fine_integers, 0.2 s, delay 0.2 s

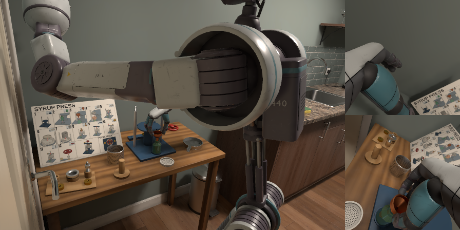R 522 -214 146, 1 0 -100, 59 81 0, 44, tips 22 21 153, 30 86 155, 5 85 154. L 861 128 616, 0 0 -100, -94 33 1, 119, tips 21 14 152, 30 -130 154, 6 -130 154. Base. Camera -184 685 705, 52 -77 -37, -80 -59 8
52164,-21428,14619,9694,29776,0,4386,2167,2111,15297,3009,8593,15458,513,8482,15447,86128,12795,61646,18126,-25645,-96,11900,2139,1351,15194,2992,-12959,15360,578,-13010,15448,0,0,0

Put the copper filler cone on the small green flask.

52158,-21519,13723,9686,29763,9,2910,2237,3281,15132,2967,7847,15253,546,7950,15285,86092,12773,61673,18128,-25646,-93,11900,2134,1347,15195,2993,-12955,15362,577,-13005,15449,4,0,-2
